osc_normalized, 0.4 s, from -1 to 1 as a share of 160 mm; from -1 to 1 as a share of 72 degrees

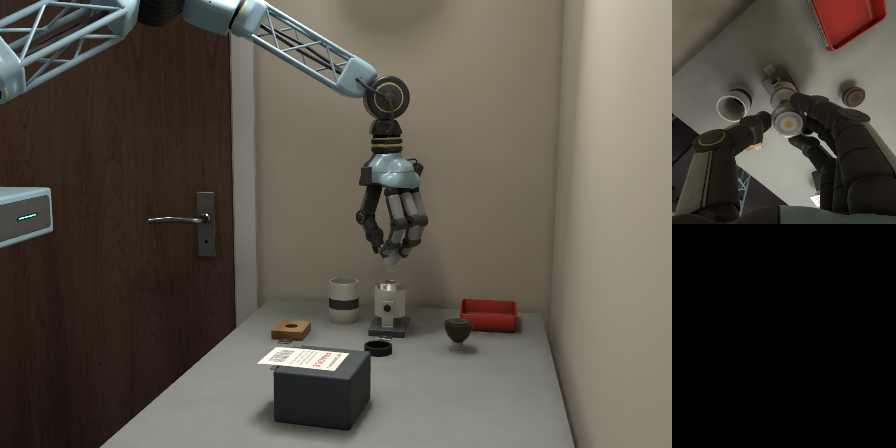R 758 421 1011, 3 -2 -100, 77 -63 4, 42, tips 0 -27 174, 30 16 176, 0 38 178, -30 18 176. Camera 858 -1001 1272, -14 98 -15, 99 14 0

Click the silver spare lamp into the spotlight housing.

[-0.006, 0.004, -0.117, 0.000, 0.000, 0.000, 0.64, 0.000, -0.011, 0.006, 0.000, 0.007, 0.005, 0.000, 0.009, 0.003, 0.000, 0.000, 0.000]
